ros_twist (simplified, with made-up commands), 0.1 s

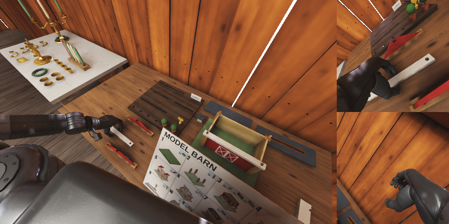R 407 -369 1291, 50 9 -86, 85 15 50, 40, tips 15 20 124, 21 74 125, 4 74 125, -12 75 122, -27 77 109. L 277 423 817, 0 0 -100, -97 26 0, 37, tips 15 -21 124, 24 -73 125, 6 -73 125, -10 -40 66, -22 -39 60. Base. Head 22 51. Camera 65 29 1426, 57 24 -79, 38 -93 0

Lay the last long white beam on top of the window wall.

right_twist: {linear: {x: 0.000, y: 0.000, z: 0.000}, angular: {x: 0.00, y: 0.00, z: 0.00}}
right_gripper: {position: 0.040}
right_thumb: {thumb_x: 0.000, thumb_y: 0.000, thumb_z: 0.000}
right_index: {index_x: 0.000, index_y: 0.000, index_z: 0.000}
right_middle: {middle_x: 0.000, middle_y: 0.000, middle_z: 0.000}
right_ring: {ring_x: 0.000, ring_y: 0.000, ring_z: 0.000}
right_little: {little_x: 0.000, little_y: 0.000, little_z: 0.000}
left_twist: {linear: {x: 0.005, y: -0.005, z: -0.005}, angular: {x: 0.00, y: 0.00, z: 0.00}}
left_gripper: {position: 0.023}
left_thumb: {thumb_x: 0.001, thumb_y: -0.030, thumb_z: 0.000}
left_index: {index_x: 0.007, index_y: 0.022, index_z: -0.009}
left_middle: {middle_x: -0.002, middle_y: 0.023, middle_z: -0.014}
left_ring: {ring_x: 0.000, ring_y: 0.000, ring_z: 0.000}
left_little: {little_x: 0.000, little_y: 0.000, little_z: 0.000}
cmd_vel: {linear: {x: 0.000, y: 0.000}, angular: {z: 0.00}}
head: {pan: 0.00, tilt: 0.00}
